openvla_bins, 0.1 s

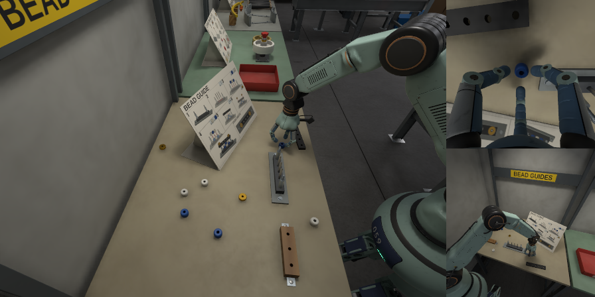R 261 -37 963, 0 70 71, -58 58 -57, 40, tips 0 -28 147, 24 14 146, -24 14 146. Base. Camera 703, -1 -70 -71

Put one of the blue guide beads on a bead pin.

128 129 129 128 128 128 72 128 128 128 128 128 128 128 128 128 128 128 128
